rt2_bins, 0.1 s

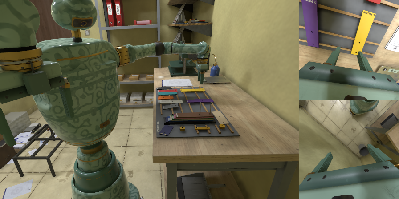R 386 -334 283, 0 0 -100, 0 100 0, 110. L 390 653 101, -1 0 -100, -54 84 0, 54. Base. Camera 753 -461 463, -53 75 -40, 82 56 -5

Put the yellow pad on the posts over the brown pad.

0 128 128 128 128 128 128 0 124 137 119 128 128 128 129 128 128 128
